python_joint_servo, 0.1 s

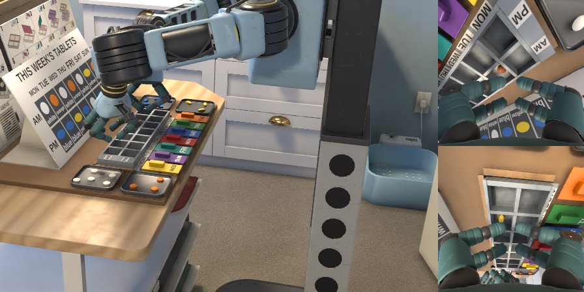R joints 61 42 -80 110 -106 74 58, 411 -73 830, -2 27 -96, -99 -11 -1, 12, tips 19 -14 109, 19 14 109, -19 14 109, -19 -14 109. L joints 84 41 -106 111 -109 62 122, 443 97 828, 16 -15 -98, 68 73 0, 13, tips 19 15 109, 19 -14 109, -19 -13 108, -19 14 109. Torso joints 683. Base. Camera -84 1421 1492, 17 -88 -43, -98 -21 3
right.servo_j([1.060, 0.739, -1.397, 1.916, -1.846, 1.287, 1.021])
right.gripper.move(0.012)
right.move_thumb(0.019, -0.014, 0.109)
right.move_index(0.019, 0.014, 0.109)
right.move_middle(-0.019, 0.014, 0.109)
right.move_ring(-0.019, -0.014, 0.109)
left.servo_j([1.466, 0.723, -1.855, 1.944, -1.903, 1.086, 2.132])
left.gripper.move(0.013)
left.move_thumb(0.019, 0.015, 0.109)
left.move_index(0.019, -0.014, 0.109)
left.move_middle(-0.019, -0.013, 0.108)
left.move_ring(-0.019, 0.014, 0.109)
torso.move(0.683)
base.move(0.000, 0.000, 0.000)

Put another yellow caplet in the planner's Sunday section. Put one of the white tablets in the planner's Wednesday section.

right.servo_j([1.012, 1.007, -1.392, 2.138, -1.808, 1.256, 0.905])
right.move_ring(-0.019, -0.015, 0.109)
left.servo_j([1.476, 1.030, -1.886, 2.074, -1.969, 0.963, 2.048])
left.move_index(0.019, -0.015, 0.109)
left.move_ring(-0.019, 0.013, 0.108)
